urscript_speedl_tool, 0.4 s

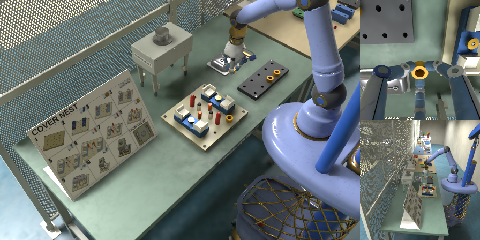R 231 1029 1163, 1 100 0, -97 1 -25, 22, tips 0 -18 146, 16 9 146, -18 10 146. Base. Camera 1146, 0 76 65, 100 0 0

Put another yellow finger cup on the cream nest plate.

speedl(in_tool([-0.028, 0.256, -0.001, 0.01, 0.00, -1.04]), a=5)
rq_move(242)
set_thumb([0.000, 0.000, 0.000])
set_index([0.000, 0.000, 0.000])
set_middle([0.000, 0.000, 0.000])
set_base([0.000, 0.000, 0.000])
